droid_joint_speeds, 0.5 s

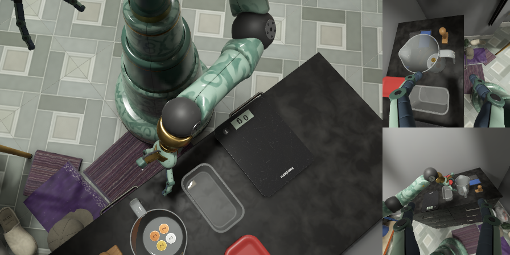R joints 51 48 -26 144 67 -75 133, 333 -59 441, 58 66 -47, 65 -73 -22, 83, tips 0 -50 96, 0 49 97. L joints 43 25 -36 87 -141 74 -106, 519 109 216, 52 -26 -82, -69 -69 -22, 65, tips 0 38 96, 0 -38 97. Torso joints 559. Camera 613 188 978, -26 -2 -97, -13 99 1

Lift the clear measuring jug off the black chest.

[0.01, 0.00, 0.00, 0.00, 0.01, -0.01, 0.01, 0.00, 0.000, 0.000, 0.000, 0.000, 0.000, 0.000, 0.08, -0.25, -0.05, -0.39, -0.22, -0.18, -0.01, 0.22, 0.000, 0.000, 0.000, 0.000, 0.000, 0.000, -0.002]
